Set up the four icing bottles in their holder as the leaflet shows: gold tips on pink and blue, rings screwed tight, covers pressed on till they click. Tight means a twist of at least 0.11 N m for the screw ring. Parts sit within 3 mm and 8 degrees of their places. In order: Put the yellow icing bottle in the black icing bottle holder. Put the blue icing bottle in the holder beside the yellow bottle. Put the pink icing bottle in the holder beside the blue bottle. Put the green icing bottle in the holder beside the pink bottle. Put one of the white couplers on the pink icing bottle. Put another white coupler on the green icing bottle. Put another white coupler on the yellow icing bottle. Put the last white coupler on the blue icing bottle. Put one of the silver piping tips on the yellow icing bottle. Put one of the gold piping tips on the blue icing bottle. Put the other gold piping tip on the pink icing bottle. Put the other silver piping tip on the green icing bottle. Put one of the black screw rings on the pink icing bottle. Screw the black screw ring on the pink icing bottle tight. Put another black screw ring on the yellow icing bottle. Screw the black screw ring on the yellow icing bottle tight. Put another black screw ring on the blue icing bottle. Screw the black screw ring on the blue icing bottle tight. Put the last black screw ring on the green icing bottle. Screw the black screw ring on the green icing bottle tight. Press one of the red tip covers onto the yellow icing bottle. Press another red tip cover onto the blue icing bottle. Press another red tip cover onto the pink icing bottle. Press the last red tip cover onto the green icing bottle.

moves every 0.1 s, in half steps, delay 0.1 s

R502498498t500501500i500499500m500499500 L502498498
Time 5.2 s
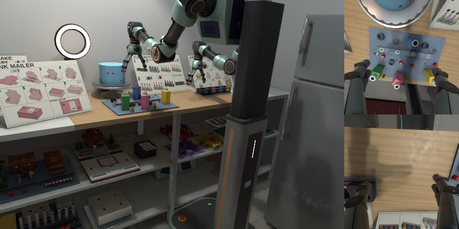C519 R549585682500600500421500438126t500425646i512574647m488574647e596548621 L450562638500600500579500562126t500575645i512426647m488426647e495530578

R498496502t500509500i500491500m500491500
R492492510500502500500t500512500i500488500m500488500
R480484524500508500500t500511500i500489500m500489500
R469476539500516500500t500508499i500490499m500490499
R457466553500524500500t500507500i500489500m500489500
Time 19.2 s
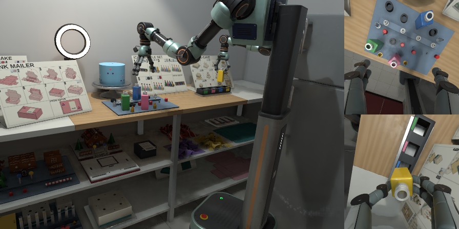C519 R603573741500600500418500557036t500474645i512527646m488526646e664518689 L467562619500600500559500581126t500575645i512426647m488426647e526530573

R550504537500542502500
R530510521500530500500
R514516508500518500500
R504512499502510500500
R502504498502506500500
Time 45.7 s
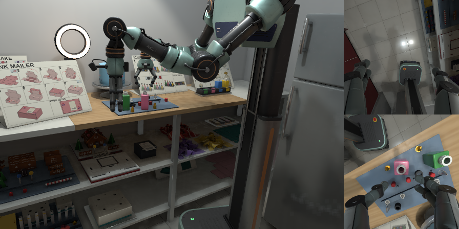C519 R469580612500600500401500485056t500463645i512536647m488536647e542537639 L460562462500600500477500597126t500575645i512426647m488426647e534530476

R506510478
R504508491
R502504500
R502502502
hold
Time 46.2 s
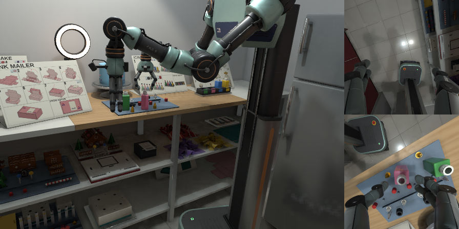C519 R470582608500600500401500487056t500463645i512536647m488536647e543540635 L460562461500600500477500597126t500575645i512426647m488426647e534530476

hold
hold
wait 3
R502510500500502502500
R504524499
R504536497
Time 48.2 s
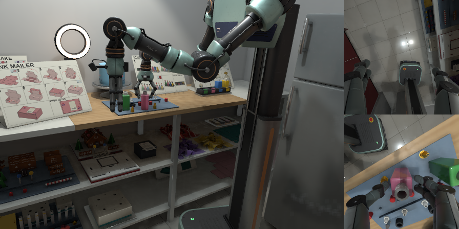C519 R470594608500600501401500488050t500466645i512533647m488533647e546543630 L460562461500600500477500597126t500575645i512426647m488426647e534530476

Rt500505500i500495500m500495500
Rt500505500i500495500m500495500
Rt500505500i500495500m500494500
R502496500t500504499i500496499m500496499
R502486500t500514496i500489497m500489497
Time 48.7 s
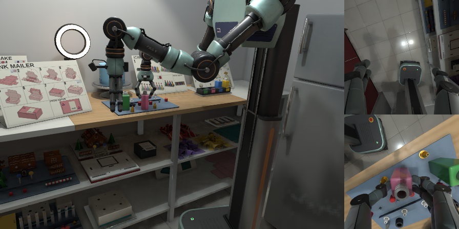C519 R470594608500600501401500488039t500472646i512528647m488528647e546543630 L460562461500600500477500597126t500575645i512426647m488426647e534530476

R504470499t500523491i500482494m500482494
R507442503t500526490i500480494m500480494
R512420508500498500500t500526490i500479494m500479494
R517412515500496500500m500479493
R522420520500494500500
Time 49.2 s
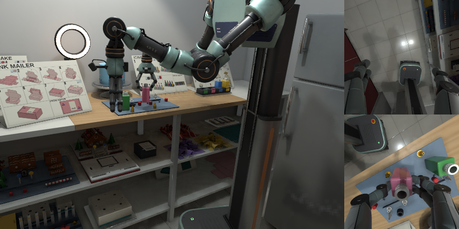C519 R471581609499600501401500487036t500473645i512526647m488526647e545540636 L460562461500600500477500597126t500575645i512426647m488426647e534530476

R520438517500494500500
R514458511
R509474504500498498500
R504486501
R502492500
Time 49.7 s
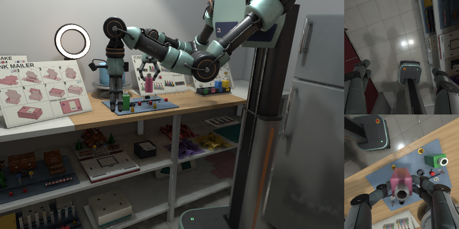C519 R474569612500600501401500484036t500473645i512526647m488526647e543530649 L460562462500600500477500597126t500575645i512426647m488426647e534530476

hold
hold
hold
B500498495
B499494485
B497490474
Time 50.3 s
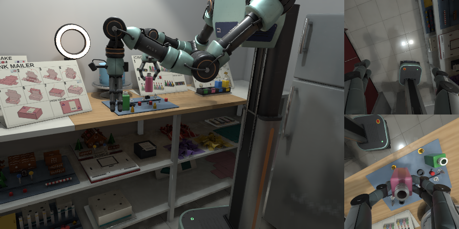C519 R475569613500600501401500484036t500473645i512526647m488526647e543529650 L460562462500600500477500597126t500575645i512426647m488426647e533530477

B496486464
B495482454
B494478444
B494476438
B493474431
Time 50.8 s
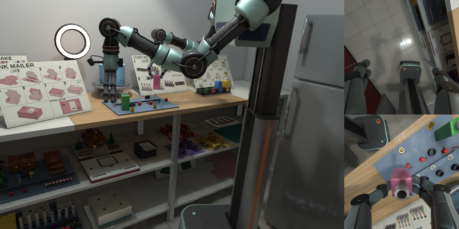C519 R487569638500600501400500499036t500473645i512526647m488526647e560529664 L450562490500600500492500600126t500575645i512426647m488426647e525530494

B492472425
B491471423
R506496499 B491471422
B491470421
B491470420
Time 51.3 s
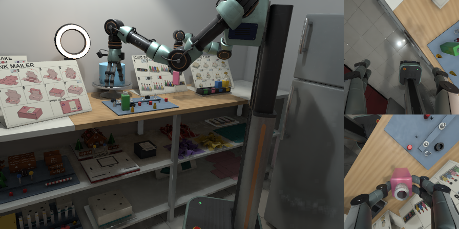C519 R518569679500600500403500526036t500473645i512526647m488526647e596529684 L442562547500600500519500598126t500575645i512426647m488426647e516530530

B492472425
B492473429
B493474433
B494478440
B495481449
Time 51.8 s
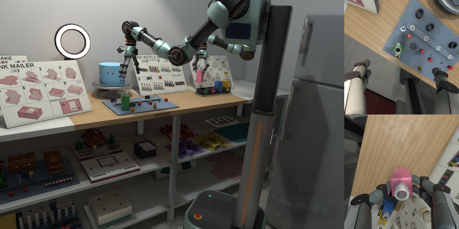C519 R565569712500600500416500554036t500473645i512526647m488526647e643529693 L453562609500600500548500588126t500575645i512426647m488426647e518530573

B495484457
B497488468
B498492478
B499496489
hold
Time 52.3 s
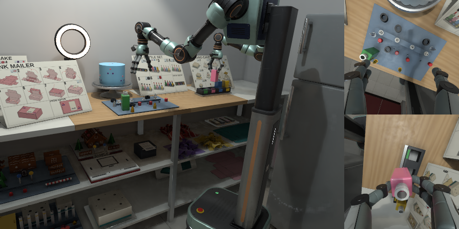C519 R586569720500600500423500564036t500473645i512526647m488526647e658530693 L463562632500600500558500581126t500575645i512426647m488426647e522530586

hold
hold
hold
hold
R500504508500504500500
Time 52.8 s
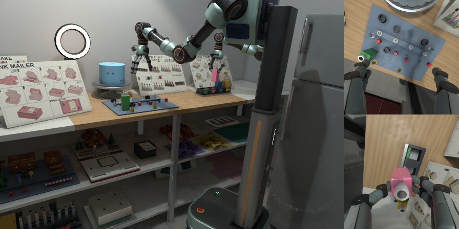C519 R587569720500600500423500564036t500473645i512526647m488526647e659529693 L463562633500600500559500581126t500575645i512426647m488426647e522530587

R495510517500512500500
R488518531502526500500
R485522540502536500500
R490522533502534500500
R496518519502524502500
